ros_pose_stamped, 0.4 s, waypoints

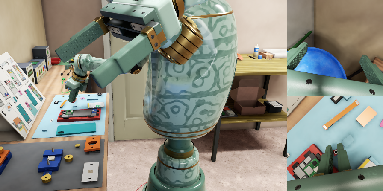R 507 -206 54, 38 -14 -91, -35 -94 0, 11. L 203 610 451, 70 52 -50, 61 -79 2, 110. Base. Camera 113 918 531, 4 -93 -37, -100 -4 1
right_pose: {position: {x: 0.5065, y: -0.2058, z: 0.0540}, orientation: {x: 0.962, y: -0.176, z: 0.204, w: 0.038}}
right_gripper: {position: 0.0108}
left_pose: {position: {x: 0.2030, y: 0.6097, z: 0.4511}, orientation: {x: -0.818, y: -0.283, z: -0.478, w: 0.151}}
left_gripper: {position: 0.1100}
base: {forward: 0.0000, left: 0.0000, turn_left: 0.000}

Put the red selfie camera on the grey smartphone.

right_pose: {position: {x: 0.5117, y: -0.1560, z: 0.0513}, orientation: {x: 0.961, y: -0.043, z: 0.273, w: 0.009}}
right_gripper: {position: 0.0072}
left_pose: {position: {x: 0.2029, y: 0.6096, z: 0.4512}, orientation: {x: -0.817, y: -0.283, z: -0.478, w: 0.151}}
